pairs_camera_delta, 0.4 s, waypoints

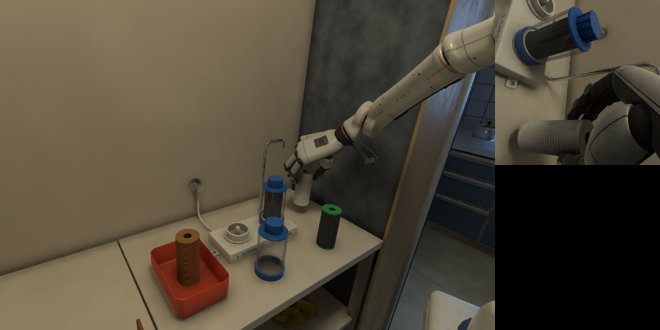R 201 41 964, -7 59 80, -100 1 -9, 48, tips 21 30 176, 34 100 178, 9 100 178, -14 57 84, -30 58 76. Base. Camera 1326, 6 -93 -37

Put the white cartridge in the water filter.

position x=-27 y=-66 z=-59 rotation rx=-0.2 ry=-1.8 rz=-0.4 grip=-15 thumb thumb_x=+1 thumb_y=+19 thumb_z=-4 index index_x=-1 index_y=-10 index_z=-2 middle middle_x=+0 middle_y=-9 middle_z=-2 ring ring_x=-1 ring_y=+1 ring_z=-4 little little_x=+0 little_y=+1 little_z=-3 | base forward=+0 left=+0 turn_left=+0.0
